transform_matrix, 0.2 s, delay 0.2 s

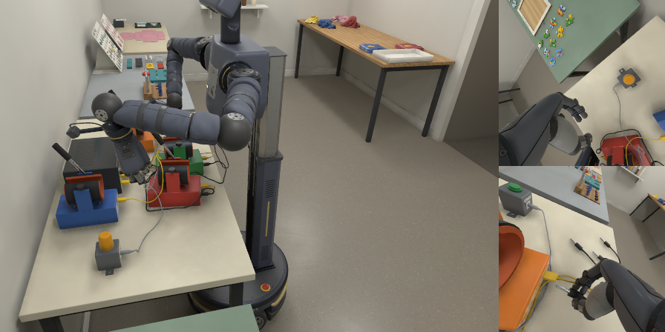R 241 -380 866, 21 7 -98, -34 -93 -14, 10, tips 15 28 124, 26 52 126, 6 54 125, -10 43 56, -22 42 51. L 440 371 1133, -24 -63 -74, 14 -78 61, 29, tips 15 -25 124, 23 -68 126, 6 -69 125, -10 -40 66, -22 -39 59. Base. Camera 457 1328 1711, -30 -80 -52, -94 33 4
right matrix: 0.919 -0.335 0.206 0.241 -0.356 -0.931 0.075 -0.380 0.166 -0.142 -0.976 0.866; gripper: 0.010; thumb: 0.015 0.028 0.124; index: 0.026 0.052 0.126; middle: 0.006 0.054 0.125; ring: -0.010 0.043 0.056; little: -0.022 0.042 0.051
left matrix: 0.961 0.136 -0.239 0.440 -0.046 -0.779 -0.626 0.371 -0.271 0.612 -0.743 1.133; gripper: 0.029; thumb: 0.015 -0.025 0.124; index: 0.023 -0.068 0.126; middle: 0.006 -0.069 0.125; ring: -0.010 -0.040 0.066; little: -0.022 -0.039 0.059
base: 0.000 0.000 0.000

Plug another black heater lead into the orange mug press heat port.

right matrix: 0.980 -0.136 0.144 0.271 -0.149 -0.985 0.089 -0.359 0.129 -0.108 -0.986 0.842; gripper: 0.000; thumb: 0.020 0.052 0.116; index: 0.021 0.038 0.120; middle: 0.005 0.044 0.120; ring: -0.010 0.042 0.057; little: -0.021 0.042 0.051
left matrix: 0.961 0.138 -0.238 0.441 -0.044 -0.778 -0.626 0.372 -0.272 0.613 -0.742 1.133; thumb: 0.014 -0.024 0.124; index: 0.023 -0.069 0.126; little: -0.021 -0.039 0.058
